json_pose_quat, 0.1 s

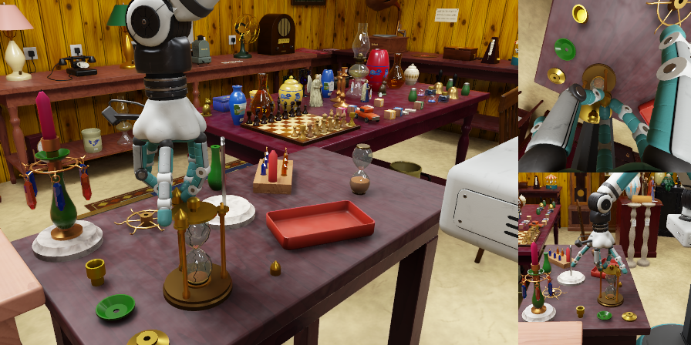R 523 331 157, -5 -1 -100, -34 -94 2, 13, tips 0 -15 145, 105 -34 135, 9 12 146, -8 12 146, -105 -34 136. Camera -24 628 433, 71 -60 -37, -65 -76 0
{"arm": {"position": [0.523, 0.331, 0.157], "rotation": [0.006, 0.985, -0.173, -0.022], "gripper": 0.013, "thumb": [0.000, -0.015, 0.145], "index": [0.105, -0.034, 0.135], "middle": [0.009, 0.012, 0.146], "ring": [-0.008, 0.012, 0.146], "little": [-0.105, -0.034, 0.136]}}

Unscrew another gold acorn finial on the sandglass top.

{"arm": {"position": [0.523, 0.332, 0.158], "rotation": [0.000, 0.998, 0.052, -0.025], "gripper": 0.000, "thumb": [0.000, -0.003, 0.138], "index": [0.099, -0.032, 0.139], "middle": [0.002, 0.003, 0.139], "ring": [-0.002, 0.002, 0.140], "little": [-0.099, -0.032, 0.140]}}
